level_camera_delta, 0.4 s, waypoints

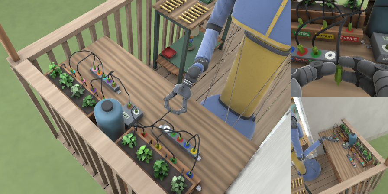R 142 1279 807, -51 57 -65, -78 2 63, 5, tips 0 -17 158, 15 7 160, -15 14 159. Base. Camera 2195, 0 81 58, 100 0 0

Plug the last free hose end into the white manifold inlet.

R497496472458489531495t500523485i500479487m500481490 B500500500
